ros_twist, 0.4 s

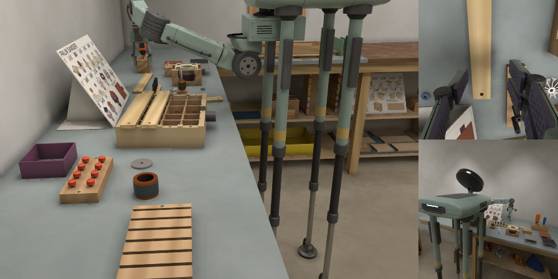R 655 -321 120, -1 2 -100, -100 5 1, 53. Base. Camera 421 1468 455, -4 -93 -38, -100 4 -1

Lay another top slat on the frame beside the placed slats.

twist: {linear: {x: 0.021, y: -0.107, z: -0.086}, angular: {x: -0.03, y: 0.00, z: 0.00}}
gripper: {position: 0.053}
cmd_vel: {linear: {x: 0.000, y: 0.000}, angular: {z: 0.000}}
